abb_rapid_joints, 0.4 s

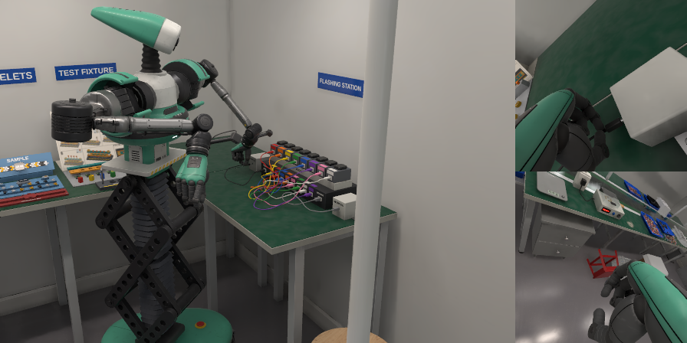R joints 114 78 -118 130 -121 104 -56, 375 -364 250, 0 0 -100, 26 -97 0, 8, tips 17 30 106, 18 64 108, 6 43 74, -10 40 66, -21 39 60. L joints 77 109 -124 105 -120 75 -25, 85 609 31, -1 -1 -100, 83 -56 0, 0, tips 16 -40 106, 19 -54 109, 7 -45 63, -10 -43 56, -22 -42 51. Torso joints 346. Base. Camera 964 -1440 763, -35 88 -32, 93 37 0
T_ROB_R: MoveAbsJ [114.2,77.7,-117.8,129.9,-120.5,104.4,-55.6], vmax, fine, tool0;
T_ROB_R: g_MoveTo 8.4;
T_ROB_R: Set_thumb [17.3,30.2,106.3];
T_ROB_R: Set_index [17.6,64.2,107.8];
T_ROB_R: Set_middle [6.5,43.2,73.8];
T_ROB_R: Set_ring [-10.3,40.2,65.8];
T_ROB_R: Set_little [-21.2,38.9,59.7];
T_ROB_L: MoveAbsJ [76.9,108.6,-123.8,104.8,-120.0,75.3,-24.5], vmax, fine, tool0;
T_ROB_L: g_MoveTo 0.0;
T_ROB_L: Set_thumb [15.8,-40.5,106.4];
T_ROB_L: Set_index [18.7,-54.3,108.7];
T_ROB_L: Set_middle [6.7,-45.3,63.1];
T_ROB_L: Set_ring [-10.0,-43.4,56.0];
T_ROB_L: Set_little [-22.2,-41.9,51.4];
Set_torso [346.1];
Set_base [0.0,0.0,0.0];

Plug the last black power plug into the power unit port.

T_ROB_R: MoveAbsJ [114.1,77.4,-117.8,129.8,-120.4,104.5,-55.4], vmax, fine, tool0;
T_ROB_R: g_MoveTo 8.7;
T_ROB_R: Set_index [17.5,64.1,108.1];
T_ROB_R: Set_middle [6.4,43.1,73.1];
T_ROB_R: Set_ring [-10.3,40.3,65.7];
T_ROB_R: Set_little [-20.8,38.9,59.8];
T_ROB_L: MoveAbsJ [77.1,107.3,-123.6,102.8,-119.0,75.1,-25.6], vmax, fine, tool0;
T_ROB_L: Set_thumb [19.7,-53.5,98.4];
T_ROB_L: Set_index [21.6,-41.3,99.7];
T_ROB_L: Set_middle [6.7,-45.3,63.0];
T_ROB_L: Set_ring [-10.1,-43.2,56.1];
T_ROB_L: Set_little [-21.8,-41.9,51.4];
